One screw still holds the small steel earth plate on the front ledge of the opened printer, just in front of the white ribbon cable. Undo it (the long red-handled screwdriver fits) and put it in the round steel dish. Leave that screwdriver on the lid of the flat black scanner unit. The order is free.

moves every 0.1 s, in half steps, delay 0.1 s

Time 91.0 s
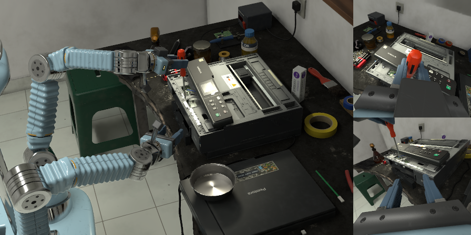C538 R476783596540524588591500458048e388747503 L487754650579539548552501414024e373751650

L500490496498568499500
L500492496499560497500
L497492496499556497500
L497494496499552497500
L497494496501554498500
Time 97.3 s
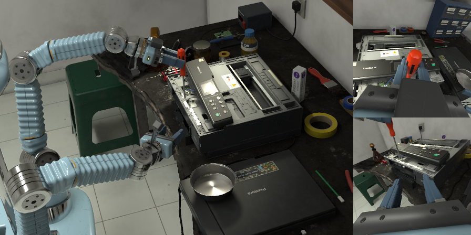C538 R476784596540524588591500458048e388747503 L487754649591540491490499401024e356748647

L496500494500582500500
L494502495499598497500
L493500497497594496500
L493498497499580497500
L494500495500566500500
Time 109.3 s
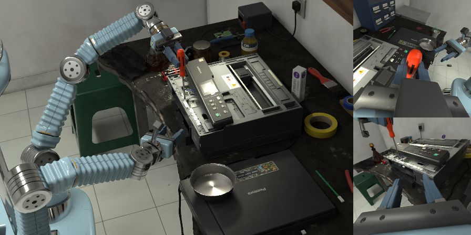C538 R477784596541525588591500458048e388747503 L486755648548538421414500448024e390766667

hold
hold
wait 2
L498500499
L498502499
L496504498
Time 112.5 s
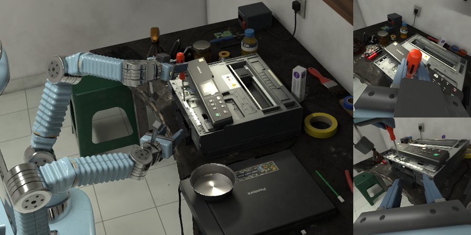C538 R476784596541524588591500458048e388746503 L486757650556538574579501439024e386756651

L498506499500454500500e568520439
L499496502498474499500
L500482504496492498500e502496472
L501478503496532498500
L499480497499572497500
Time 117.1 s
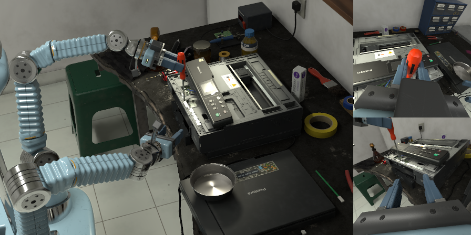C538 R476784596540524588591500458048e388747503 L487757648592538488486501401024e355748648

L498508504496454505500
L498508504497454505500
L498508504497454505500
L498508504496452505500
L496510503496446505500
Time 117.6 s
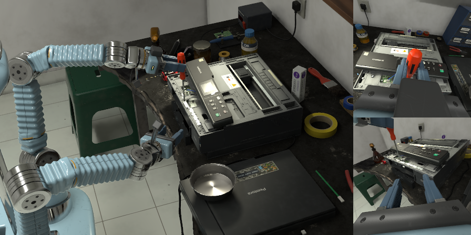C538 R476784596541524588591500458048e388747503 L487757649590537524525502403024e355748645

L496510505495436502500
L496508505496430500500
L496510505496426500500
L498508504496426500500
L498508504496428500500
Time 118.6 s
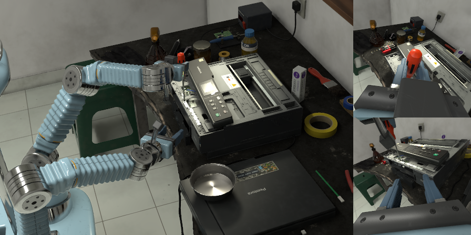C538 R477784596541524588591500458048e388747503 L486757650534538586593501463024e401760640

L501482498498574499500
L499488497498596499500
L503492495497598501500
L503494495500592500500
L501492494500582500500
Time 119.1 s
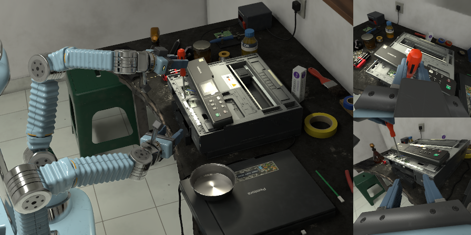C538 R476783596540524588591500458048e388747503 L487754650578540548552500414024e372751651

L500490496498570499500
L500490496499560497500
L500494496499554497500
L497494496499552497500
L497496496499554497500
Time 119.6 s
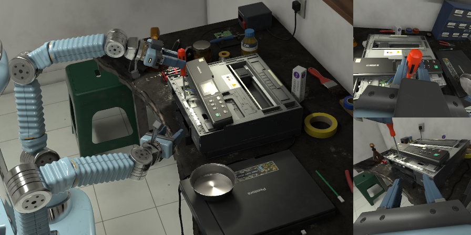C538 R476784596540524588591500458048e388747503 L487754649592540499499500400024e355748647

L496498498500560500500
L495500496500580500500
L494502495499596497500
L493500497497594496500
L493500497499580497500
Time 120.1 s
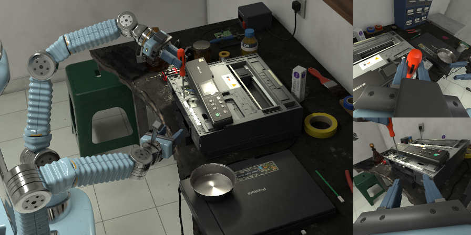C538 R476784596541524588591500458048e388747503 L487755648573539444439500420024e367753657

L494500495500566500500
L496506494500542500500
L497510496
hold
hold
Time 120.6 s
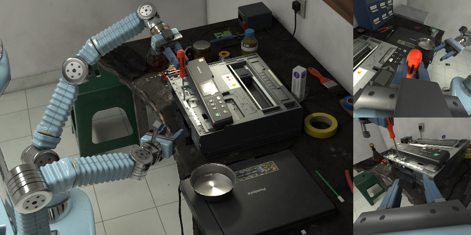C538 R476784596540524588591500458048e388747503 L486756648547538420414500449024e392767667

hold
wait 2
L498500499
L500502500
L500504500
L499504497
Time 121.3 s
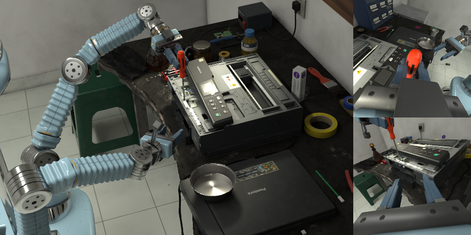C538 R476784596540524588591500458048e388747503 L486757648547539420414500449024e391767667

hold
L498500499
L498500499
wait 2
L498504499500490500500
L498508499500476500500
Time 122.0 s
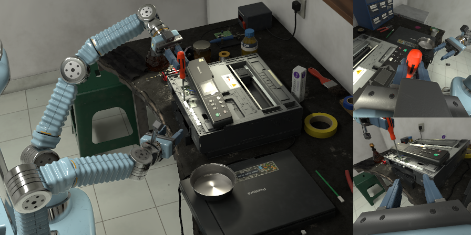C538 R476784596540524588591500458048e388747503 L486757648547538420414500449024e391767667

L500508500502454501500
L503508499503434504500
L504508500502418505500
L502508501502410505500
L501508503502416505500
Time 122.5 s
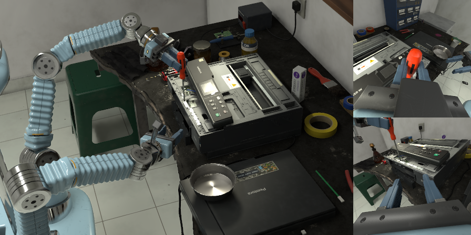C538 R476784596540524588591500458048e388747503 L487757648576537447443500418024e367753658

L498508504500426504500
L498508504498440504500
L496508503498448504500
L498508504497452505500
L498508504496454505500
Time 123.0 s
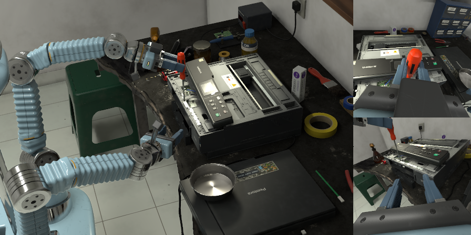C538 R476784596540524588591500458048e388747503 L487757649593537499499501400024e353748645

L498508504496454505500
L498510504496454505500
L498510504496446505500
L496510505495438502500
L496510503496430500500
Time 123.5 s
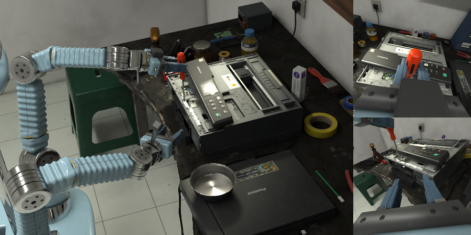C538 R476784596541524588591500458048e388747503 L487757649585538536538502408024e361749649

L496510503496428500500
L499510502496426500500
L498510504496430500500
L499510502497444501500
L499508502497458501500
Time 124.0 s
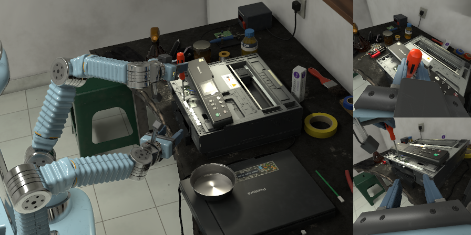C538 R476784596541524588591500458048e388747503 L486757650550537578584501446024e393758648

L499494502496476500500e533508458
L501482503496496500500
L501478503496538498500
L500484500500576500500
L499490497500596500500
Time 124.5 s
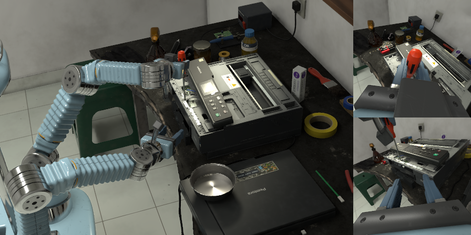C538 R477784596540524588591500458048e388747503 L487755650541539582589500455024e398758642

L502492492497598501500
L503492493497592501500
L501490494498582499500
L500490496499570497500
L500490496499560497500
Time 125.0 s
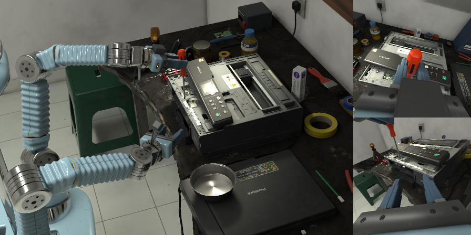C538 R476783596540524588591500458048e388747503 L487755650587540530532500405024e360749649

L499492497501554498500
L497494496501552498500
L497496496501552498500
L495500496500560500500
L495502496500580500500
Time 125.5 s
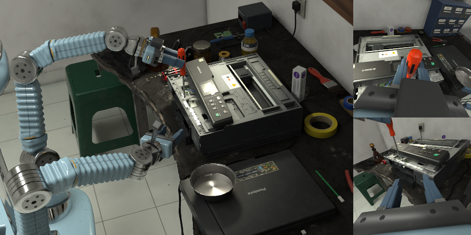C538 R476784596540524588591500458048e388747503 L487754649591540487485500401024e356748648

L494502495499598497500
L493500497497594496500
L493500497498580499500
L494500493500566500500
L496506494500542500500
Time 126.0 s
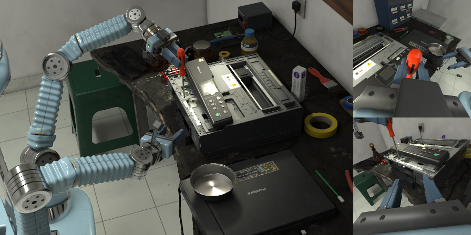C538 R476784596541524588591500458048e388747503 L486754649561539431425500434024e380760664

L497510496
hold
hold
hold
hold
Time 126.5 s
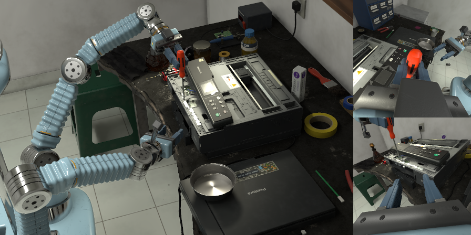C538 R476784596540524588591500458048e388747503 L486756648547538421414500449024e391767667

hold
R495492496 L498492499
R494488495 L498484499
R490480493503498499500 L498474495
R485472491503496499500 L495466491496498503500
R479464488503494499500 L492466483493494506500
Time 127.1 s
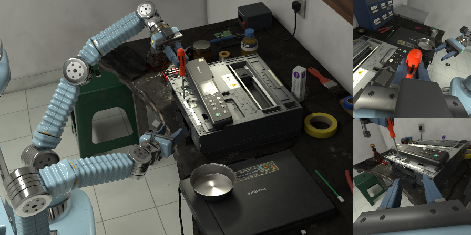C538 R476782595540524588591500459048e388748500 L486754648547539421414500449024e393768666

R475456486503492499500 L487468476487490509500
R475452484503492499500 L481478465480484515500
R473450483503492499500 L478490457474480519500
R471450482503494499500 L474504448470476521500
R473450483503494499500 L471512444468474525500
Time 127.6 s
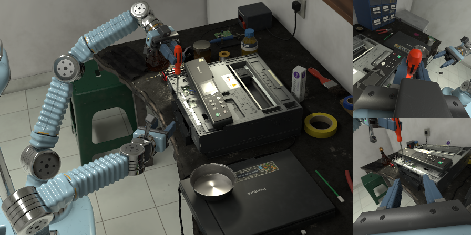C538 R470772592535522591593500464048e389752487 L483748641552533421420484442024e384762665

R472450485503492499500 L471516444468472527500
R472452485503492499500 L471516444467472529500
R473452487504492500500 L471516444465472528500
R476458491504494500500 L471516444466472526500
R482468500503494499500 L471518444468472527500
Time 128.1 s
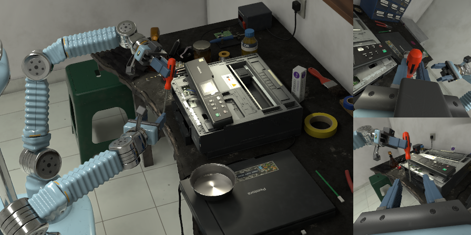C538 R464761589530519594595500470048e387755480 L476752627564523427443450435024e362751654

R489480510 L471518444468472527500
R495492520503496499500 L471516444468474525500
R500502529 L473516450468474525500
R505508531e513490524 L476514456472478522500
R504510529 L479512464479482517500
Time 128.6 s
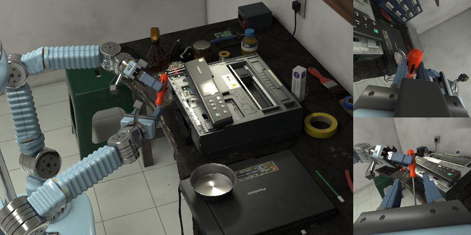C538 R462757592526517595596500474048e387754483 L470758614576519437473422443024e346746639

R504508520 L485506475486488511500e476500485
R503506512 L488502483489492508500
R501500507 L494500493
hold
hold
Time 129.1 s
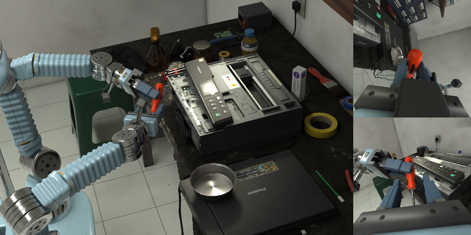C538 R463759597526517595596500473048e389752487 L467760608580519443487413452024e340746634

hold
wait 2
R498502504500500500492
R499506511500500500488
R500512520
R501516527
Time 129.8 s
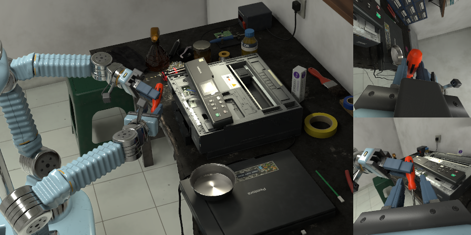C538 R463760598526517595596500474036e389751488 L467760608580519443487413452024e340746634

R500516524
R500510518
R499504506
R499500502
hold
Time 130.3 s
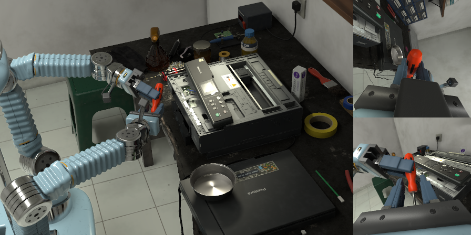C538 R464764603526517595596500473036e388749494 L467760608580519443487413452024e340746634

R498498499498500499464
hold
hold
R498496499
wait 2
L498496499500500500518
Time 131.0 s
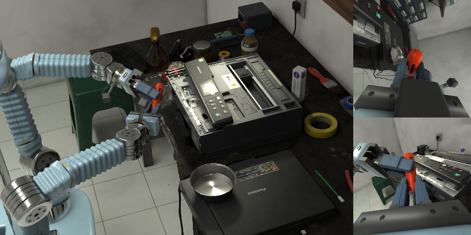C538 R464764603526518595596500474018e388749494 L467760608580519443487413452024e340746634

hold
hold
hold
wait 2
R502498496 L492496503
R509500491500502500500 L487494509500500500485
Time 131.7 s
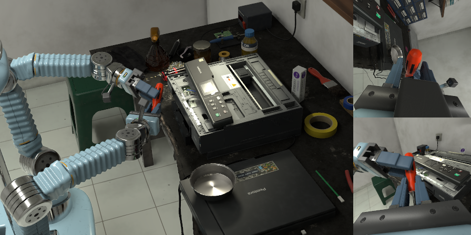C538 R464764603526518595596500473018e388749494 L467760608580519443487413452042e340746634

R526504477499508502500 L488492521502500501500
R543508465496514505500 L498492532506498501475
R565514446492522507500 L515492549512496503500
R580518433489530510500 L529494562515496505500
R595524419485538513500 L542498570523494508500
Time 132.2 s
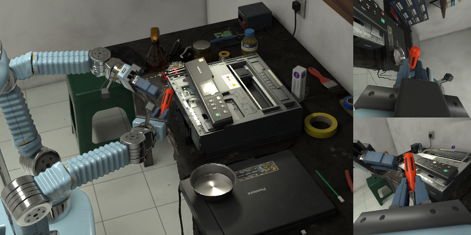C538 R472766596534522592594502465018e388749494 L467759614580522445488415448017e340746634

R605526412482542514500 L547506570528492511500
R608528407482544514500 L542514562534488512500
R608528405482546514500e506484571 L534524555540486514500
R607526404482548514500 L519530544546486515500
R606526406482548514500 L508536539548484516500
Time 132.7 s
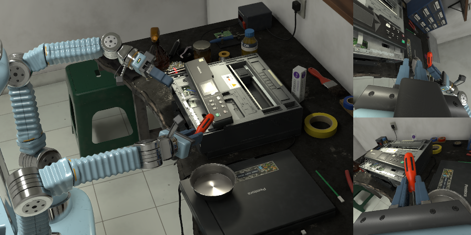C538 R498773574559539571576505435018e389747503 L477762630581543459500431428017e351746642

R604530405484546515500 L499538535548484516500
R602536404484544515500 L499538535548484516500
R599544407487542514500 L499538535550486517500e518502504
R593554413488540512500 L499538535549486518500
R583564422492536512500 L502538534545486517500
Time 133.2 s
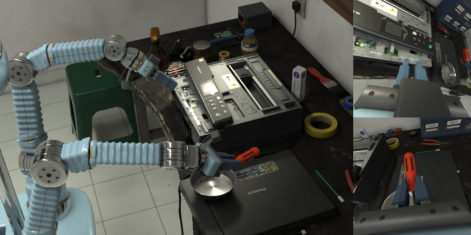C538 R524782551574556539545502411018e401748527 L479772640576564491518466408017e355747642

R573570433495530511500 L508534535538488513500
R558574446497522507500 L518534533530490507500
R543572460497516505500 L526534525522492506500
R523560475498510504500 L530534516515496505500
R512548488499506502500 L528530511
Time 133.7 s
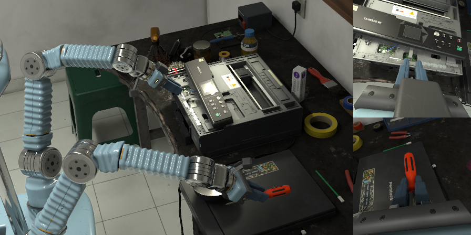C538 R541800535575563518523501403018e418757537 L482781648569570518529496404017e365753657

R502532496 L521520507
R499520497 L513510506
R498506499
L502498501
hold
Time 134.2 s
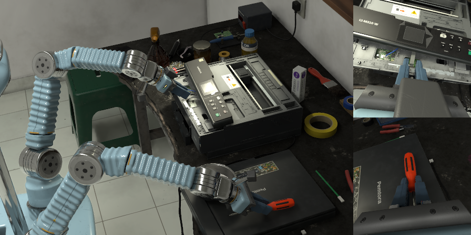C538 R543809533575564516520501402018e421759537 L487787650567571521530500405017e372756662

hold
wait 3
L496498500
R497496501
hold
hold
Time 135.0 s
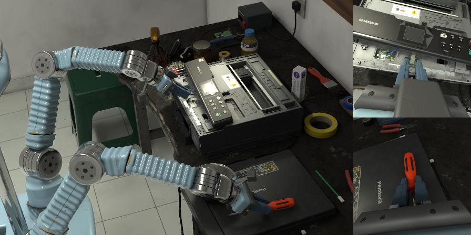C538 R543809534575564516520501402018e421759537 L487787650567571521530500405017e372756661

hold
R499498497
R499502497
R499504497
R499504497
R499504497
R498504499
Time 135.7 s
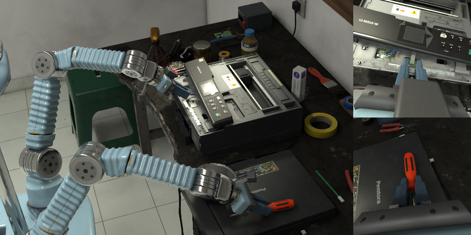C538 R543810534575564516520500402018e421759537 L487787650568571521530500405017e372756661

R498504499
R498504499
R498506499
R498498499
R498496499499500502500
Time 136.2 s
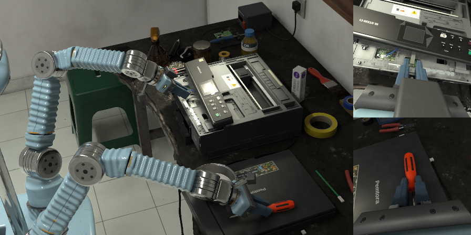C538 R543811533576563516520501402018e421759536 L487787650568571521530500405017e372756661

hold
hold
hold
hold
R498498499500500500524
hold
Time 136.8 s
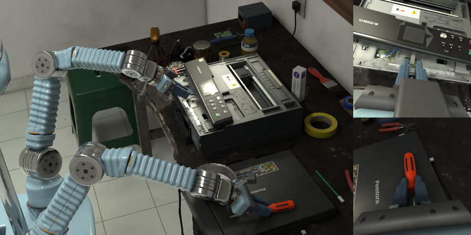C538 R543811533575564516520500402018e421759536 L487787650568571521530500405017e372756661

hold
R498496499
hold
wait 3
R496490498
R495482497
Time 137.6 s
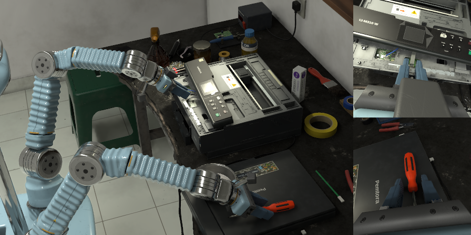C538 R543811533575564516520500402042e421759536 L487787650568571521530500405017e372756661

R491470496
R486458491
R474444481499500497500
R462432469
R449426458500500496500
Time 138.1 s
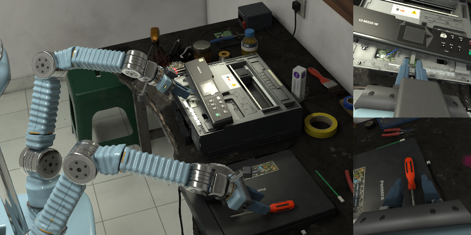C538 R539801531576563515520500402042e417757535 L487787650567571521530500405017e372756661

R439422445501500494500
R433422436502500492500
R431424435501500494500
R439436443502500496500
R449448452502500496500
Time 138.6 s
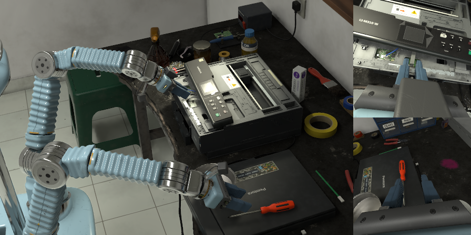C538 R524783517579559516520499402042e401748525 L487787650567571521530500405017e372756661

R465462466
R477474478499500497500
R487486490
hold
hold
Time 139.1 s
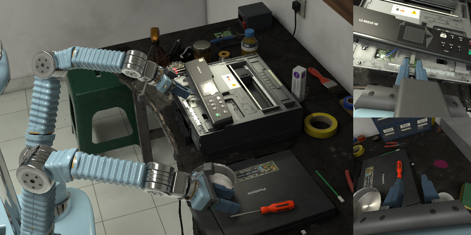C538 R518776510580557516520500402042e393746519 L487787650568571521530500405017e372756662

hold
L498500499
L498504499
L499508502
L499510502
L498510499
L498510499500498500500
